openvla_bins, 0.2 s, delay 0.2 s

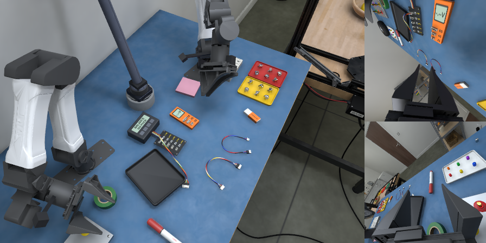R -184 223 666, 92 38 12, -38 93 -5, 75. L 75 -93 913, -6 100 5, 59 0 81, 26. Camera 800, 1 -59 -81

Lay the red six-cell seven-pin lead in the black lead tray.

128 128 128 128 128 128 255 102 145 124 122 197 152 88
